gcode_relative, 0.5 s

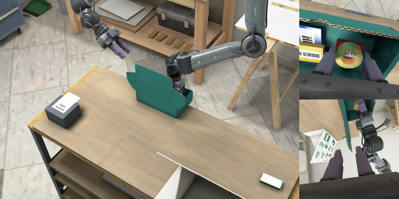R 366 -146 303, -4 82 -57, -100 -4 2, 30. L 282 44 54, 11 1 -99, -4 100 1, 54. Base. Camera 1332 778 1380, -53 -45 -72, -59 80 -6

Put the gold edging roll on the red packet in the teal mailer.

T2 G91 G1 X0.6 Y-0.1 Z0.0 A0.0 B0.0 C0.0 S68.0
